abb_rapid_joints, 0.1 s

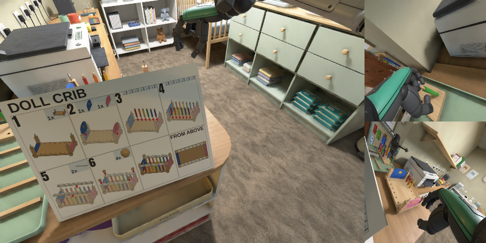R joints 109 10 -88 53 123 -51 -35, 653 107 259, 10 28 -96, 34 89 29, 34, tips 15 22 124, 24 71 125, 6 71 125, -10 40 66, -21 39 60. L joints -35 116 9 58 88 -54 80, 472 750 94, 1 1 -100, -7 -100 -2, 17, tips 17 -25 106, 17 -70 108, 7 -43 74, -10 -40 66, -21 -40 59. Torso joints 190. Base. Head 11 34. Camera 170 18 458, 69 16 -71, 19 -98 -4
T_ROB_R: MoveAbsJ [109.5,10.2,-87.8,52.5,122.6,-50.8,-34.9], vmax, fine, tool0;
T_ROB_R: g_MoveTo 33.7;
T_ROB_R: Set_thumb [14.9,22.2,124.2];
T_ROB_R: Set_index [23.7,70.8,125.1];
T_ROB_R: Set_middle [6.1,70.9,124.9];
T_ROB_R: Set_ring [-9.7,40.2,65.7];
T_ROB_R: Set_little [-21.4,39.3,59.6];
T_ROB_L: MoveAbsJ [-35.5,115.8,8.7,58.1,88.5,-53.6,80.0], vmax, fine, tool0;
T_ROB_L: g_MoveTo 16.7;
T_ROB_L: Set_thumb [17.0,-24.6,106.4];
T_ROB_L: Set_index [17.5,-69.5,108.1];
T_ROB_L: Set_middle [6.5,-43.2,73.9];
T_ROB_L: Set_ring [-9.7,-40.2,65.9];
T_ROB_L: Set_little [-21.0,-39.6,59.4];
Set_torso [190.3];
Set_base [0.0,0.0,0.0];
Set_head [11.4,34.3];

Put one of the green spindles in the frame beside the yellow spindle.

T_ROB_R: g_MoveTo 33.5;
T_ROB_R: Set_thumb [15.0,22.3,124.3];
T_ROB_R: Set_index [23.6,70.6,125.1];
T_ROB_R: Set_middle [6.1,71.0,124.8];
T_ROB_R: Set_ring [-9.7,39.6,65.7];
T_ROB_R: Set_little [-20.9,39.1,59.6];
T_ROB_L: MoveAbsJ [-36.1,115.8,8.8,58.0,88.5,-53.2,80.2], vmax, fine, tool0;
T_ROB_L: g_MoveTo 16.8;
T_ROB_L: Set_thumb [16.8,-24.6,106.2];
T_ROB_L: Set_index [17.9,-69.5,108.2];
T_ROB_L: Set_middle [6.6,-43.5,73.2];
T_ROB_L: Set_little [-20.8,-39.5,59.4];
Set_base [0.0,-0.1,0.0];
